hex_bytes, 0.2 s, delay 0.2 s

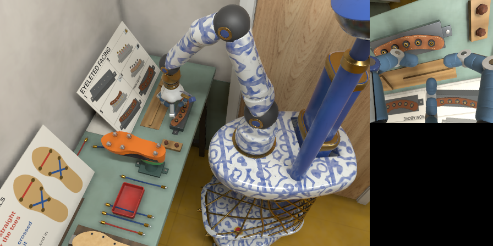R -77 1074 842, 0 100 0, -88 0 -47, 42, tips 0 -30 133, 25 14 133, -25 15 133. Base. Camera 1178, -2 81 58, 100 3 0

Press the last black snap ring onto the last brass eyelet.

7F78057C1800800800A76800800800800800800800800800800800800
